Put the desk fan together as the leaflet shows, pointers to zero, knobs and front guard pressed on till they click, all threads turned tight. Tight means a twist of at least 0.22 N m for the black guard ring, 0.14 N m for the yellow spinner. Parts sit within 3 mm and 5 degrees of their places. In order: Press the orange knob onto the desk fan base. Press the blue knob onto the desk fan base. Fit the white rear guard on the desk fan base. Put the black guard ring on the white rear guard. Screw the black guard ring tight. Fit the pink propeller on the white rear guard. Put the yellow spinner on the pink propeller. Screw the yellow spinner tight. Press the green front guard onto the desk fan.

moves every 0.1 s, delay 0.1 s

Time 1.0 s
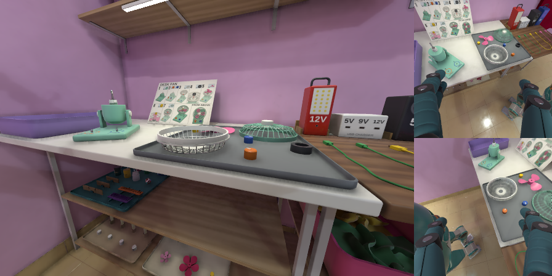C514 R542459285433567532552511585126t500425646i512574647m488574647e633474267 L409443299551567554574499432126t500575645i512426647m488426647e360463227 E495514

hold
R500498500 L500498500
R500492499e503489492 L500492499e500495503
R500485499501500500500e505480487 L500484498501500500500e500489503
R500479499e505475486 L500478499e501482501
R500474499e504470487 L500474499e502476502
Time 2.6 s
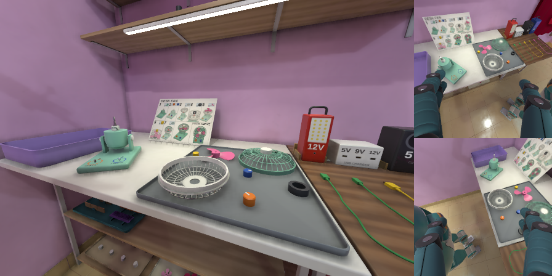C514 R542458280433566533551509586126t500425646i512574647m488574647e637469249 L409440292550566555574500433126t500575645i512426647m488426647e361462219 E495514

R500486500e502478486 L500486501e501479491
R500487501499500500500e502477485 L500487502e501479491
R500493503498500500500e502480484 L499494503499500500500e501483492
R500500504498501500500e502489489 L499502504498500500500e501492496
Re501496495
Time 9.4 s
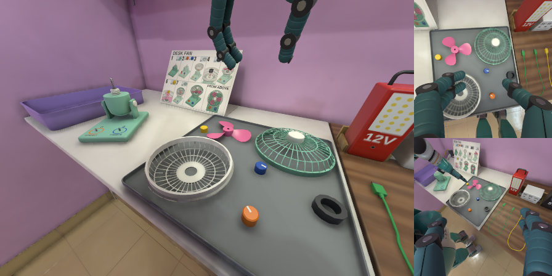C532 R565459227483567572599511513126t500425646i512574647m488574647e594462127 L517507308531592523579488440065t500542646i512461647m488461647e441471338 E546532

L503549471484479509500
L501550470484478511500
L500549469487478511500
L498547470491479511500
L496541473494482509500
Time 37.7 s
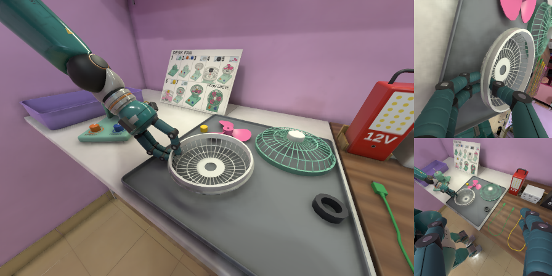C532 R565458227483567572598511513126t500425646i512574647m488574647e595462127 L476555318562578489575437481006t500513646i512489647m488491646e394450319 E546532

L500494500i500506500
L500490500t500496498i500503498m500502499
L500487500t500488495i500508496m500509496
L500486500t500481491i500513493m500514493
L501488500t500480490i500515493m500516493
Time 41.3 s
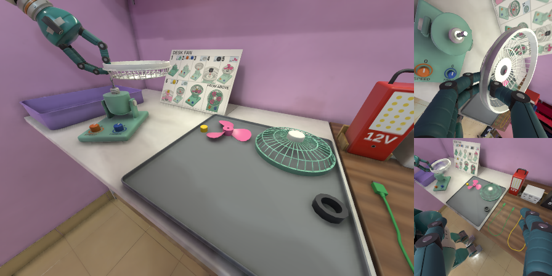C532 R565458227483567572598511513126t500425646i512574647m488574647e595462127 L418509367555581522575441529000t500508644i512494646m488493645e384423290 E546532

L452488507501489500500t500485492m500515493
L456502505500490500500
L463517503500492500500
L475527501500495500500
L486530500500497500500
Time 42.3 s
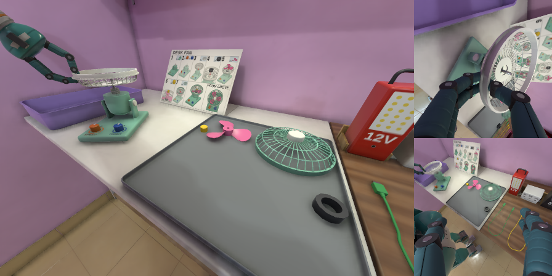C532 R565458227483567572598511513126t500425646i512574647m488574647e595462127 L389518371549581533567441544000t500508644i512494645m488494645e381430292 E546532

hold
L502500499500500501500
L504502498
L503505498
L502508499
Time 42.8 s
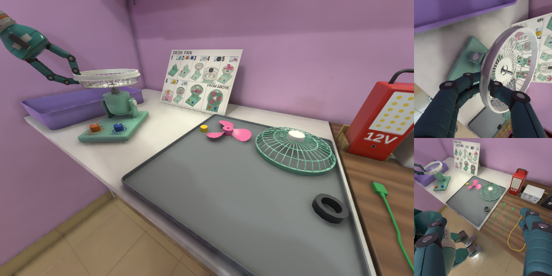C532 R565458227483567572598511513126t500425646i512574647m488574647e594462127 L390519370548581533568442545000t500508644i512494645m488494645e381429292 E546532

L502509500501500500500
L501509500
L500509500
L500509500
L500508500
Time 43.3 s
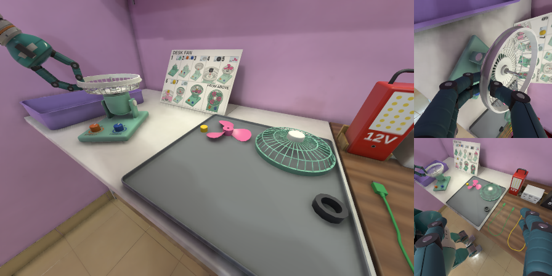C532 R565458227483567572598511513126t500425646i512574647m488574647e595462127 L391524370548581534568441544000t500508644i512494645m488494645e380431293 E546532

L499506500
L500503500
hold
hold
hold
hold
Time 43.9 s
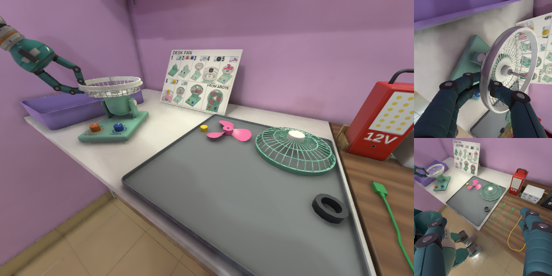C532 R565458227483567572598511513126t500425646i512574647m488574647e595462127 L391526370548581534568441544000t500508644i512494645m488494645e380433294 E546532

hold
L499500499
hold
L499500500500500500500
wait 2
Lt500488495i500511495m500511495
Lt500496498i500504498m500504498
L500501500t500501500i500499500m500499500
Lt500502500i500498500m500498500
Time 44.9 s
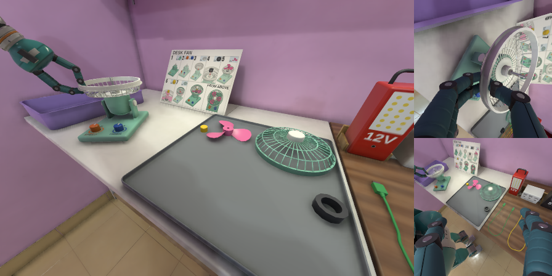C532 R565458227483567572598511513126t500425646i512574647m488574647e595462127 L390526370548581534568442544000t500510644i512493646m488493645e380433294 E546532

Lt500503500i500497500m500497500
Lt500504500i500496500m500496500
Lt500514500i500485500m500486500
L501499500t500522501i500478501m500478501
L501494500t500527501i500472501m500472501
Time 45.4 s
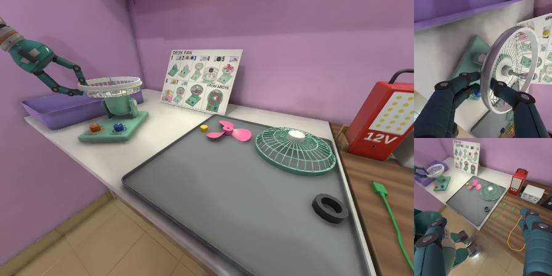C532 R565458227483567572598511513126t500425646i512574647m488574647e595462127 L391526370548581534568441544017t500519645i512485646m488485645e380433294 E546532

L500488500t500528501i500471501m500471501
L503476500t500518500i500479500m500479500
L508465501499500501500t500510500
L518461503497499502500
L530462505496498503500
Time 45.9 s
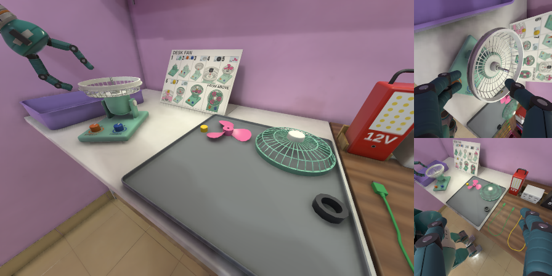C532 R565458227483567572599511513126t500425646i512574647m488574647e595462127 L395512370546583532569444546079t500549646i512453647m488453646e383425289 E546532

L543472507495498506500
L552484508493498508500
L557496507491498509500
L560504506491498510500e528490523
L562509503490498511500e522501527
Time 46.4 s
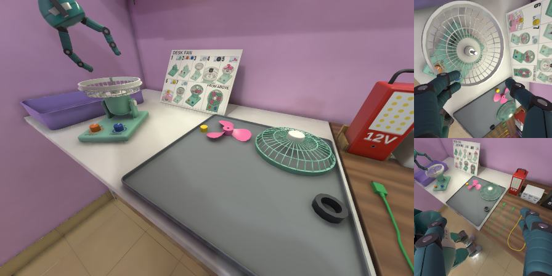C532 R565458227483567572599511513126t500425646i512574647m488574647e594462127 L422506373531593522575463555080t500549646i512452647m488452646e396415296 E546532

L562511500489497512500e515513530
L555511499491497511500e507523531
L548511498493498510500e499535531
L544509496494498508500e490552533
L538510495495498507500e488569534
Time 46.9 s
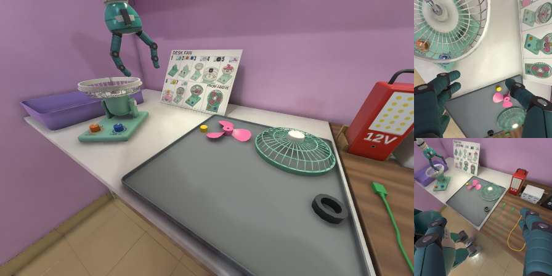C532 R565458230483567572598511513126t500425646i512574647m488574647e594462129 L449512374510599506577488562080t500549646i512452647m488452646e398431316 E546532

L531506497497497505500e493575530
L530508496497498504500e506569528
L531508494497498504500
L543511489497498504500
L553514484498497504500
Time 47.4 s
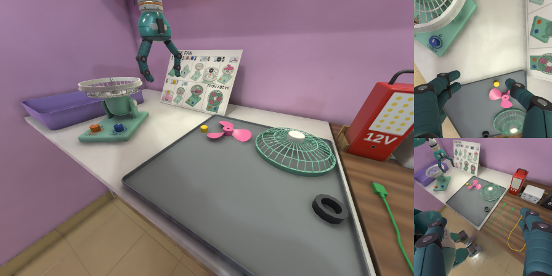C532 R565458227483567572599511513126t500425646i512574647m488574647e594462127 L467517368502600501575498566080t500549646i512452647m488452646e404465328 E546532

L556515479499497502500
L555516476500497501500
L552516474500497500500
L551516471500497500500
L550516468500496500500
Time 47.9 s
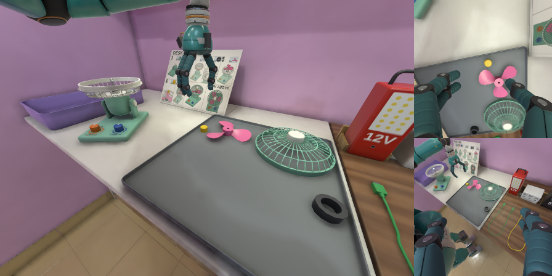C532 R565458227483567572599511513126t500425646i512574647m488574647e594462127 L494524357499600500571500570080t500549646i512452647m488452646e422477335 E546532

L548516465500496499500e538511504
L545515463500497499500e537508502
L544515460500497500500
L542516458500497500500
L540515457500497499500
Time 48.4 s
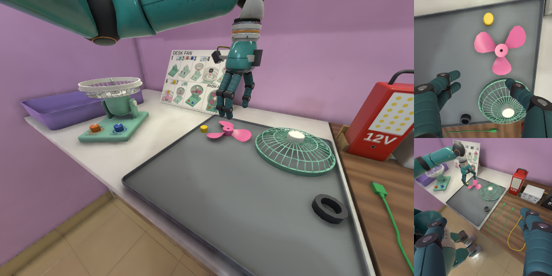C532 R565459227483567572599511513126t500425646i512574647m488574647e594462127 L519533337499600500566500575080t500549646i512452647m488452646e444485336 E546532

L538514454499496499500e538508493
L536514453499496500500e539504492
L534514451500497500500
L532515450500497500500
L530513450500497499500
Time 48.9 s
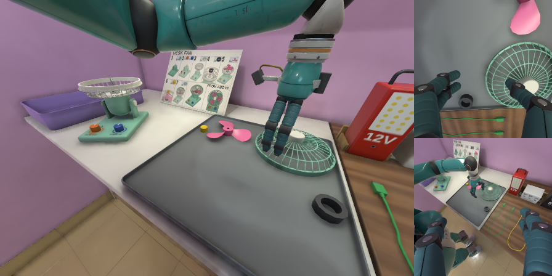C532 R565459227483567572598511513126t500425646i512574647m488574647e594462127 L539541312499600500561500579080t500549646i512452647m488452646e466491331 E546532

L527513450500497499500
L523511454
L519509462500498500500
L513506475
L507504486
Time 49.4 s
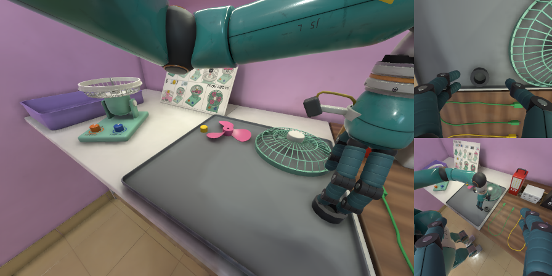C532 R565458230483567572599511513126t500425646i512574647m488574647e594462129 L552547290499600500557500582080t500549646i512452647m488452646e484497323 E546532

L502501494
L500500498
L500500500
hold
Lt500495500i500504500m500505500
L500503500i500505500
L500506500m500505500
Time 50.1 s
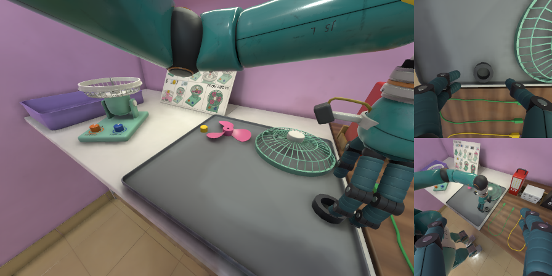C532 R565458227483567572598511513126t500425646i512574647m488574647e594462127 L553548285500600500557500582077t500547646i512453647m488454646e487498318 E546532

L500510500i500505500m500505500
L500512501t500498500i500505500m500505500
L500514500499500499500i500505500m500505500
L500515500t500496500i500505500m500505500
L500514500500500500500t500496500i500505500m500505500
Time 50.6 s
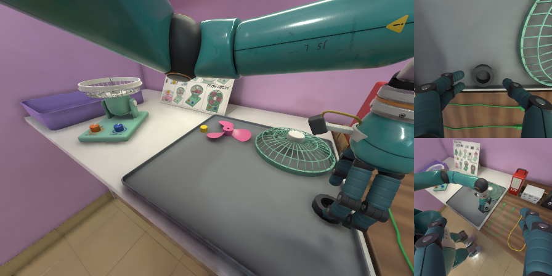C532 R565458227483567572598511513126t500425646i512574647m488574647e594462127 L553554285500600499557500582066t500543646i512460647m488461646e486501318 E546532

L500512500t500496500i500505500m500505500
L500509500t500495500i500505500m500505500
L500506500t500495500i500505500m500505500
L500503500t500495500i500505500m500505500
Lt500495500i500505500m500505500
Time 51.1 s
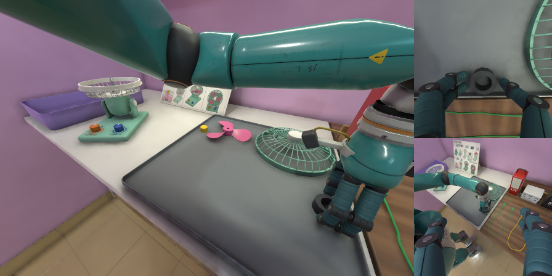C532 R565458227483567572598511513126t500425646i512574647m488574647e594462127 L553559285500600500557500582054t500537646i512466647m488467646e485503317 E546532

Lt500495500i500505500m500505500
L500500500t500494500i500505500m500505500
Lt500494500i500505500m500505500
Lt500497500i500505500m500505500
L500498500t500496499i500503500m500502500
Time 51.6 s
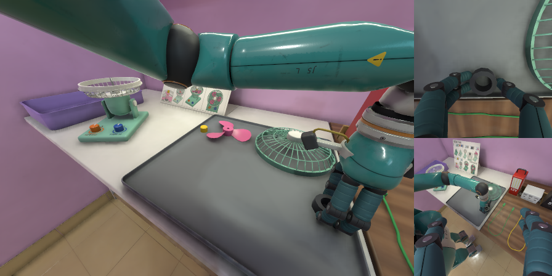C532 R565458227483567572598511513126t500425646i512574647m488574647e594462127 L553559286500600500557500582041t500531646i512473647m488473647e485503317 E546532

L500495500t500488497i500508498m500508498
L500490500t500481494i500513496m500513496
L500487500t500479493i500515495m500515495
L500486500t500479493i500517495m500516495
L500488500
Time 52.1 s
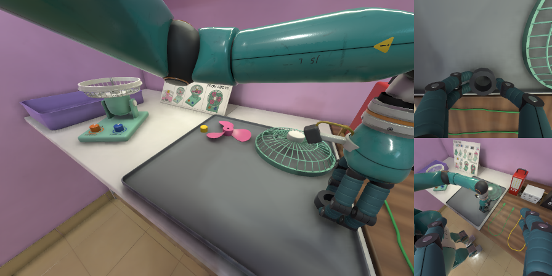C532 R565458227483567572598511513126t500425646i512574647m488574647e594462127 L553555285500600500557500582038t500529645i512474647m488474646e486501317 E546532

L500493500
L500498500
hold
hold
L498498503500498500500
L495495507501496498500
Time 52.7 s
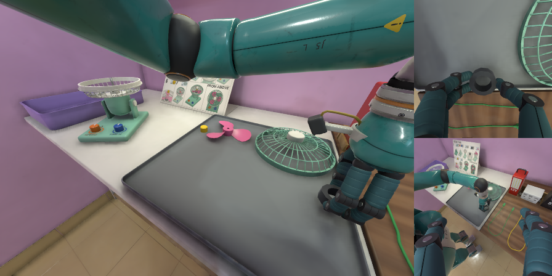C532 R565458227483567572598511513126t500425646i512574647m488574647e594462127 L553552285500600500557500582037t500529645i512474647m488474646e486500318 E546532

L487490517501490495500
L479486527502484493500
L471484537503478489500
L465484543505474485500
L461484545506472483500
